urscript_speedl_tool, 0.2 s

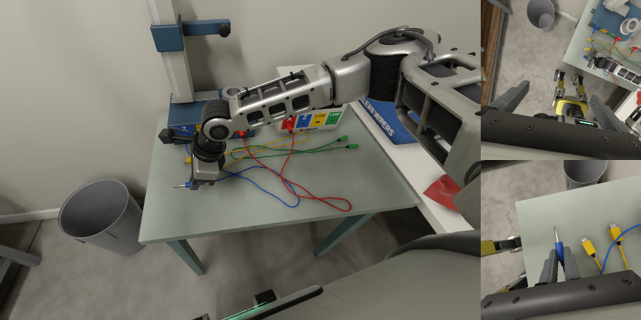R -117 444 276, -37 93 -6, -18 -1 98, 12. L -278 -89 168, 0 100 0, 95 0 31, 110. Base. Head -18 52. Camera 517, 0 79 62, 100 0 0

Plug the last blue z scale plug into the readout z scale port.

speedl(in_tool([-0.118, 0.039, -0.109, -0.27, 0.01, 0.67]), a=5) # right
rq_move(255) # right
speedl(in_tool([0.000, 0.000, 0.000, 0.00, 0.00, 0.00]), a=5) # left
rq_move(0) # left
set_base([0.000, 0.000, 0.00])
set_head([0.00, 0.00])
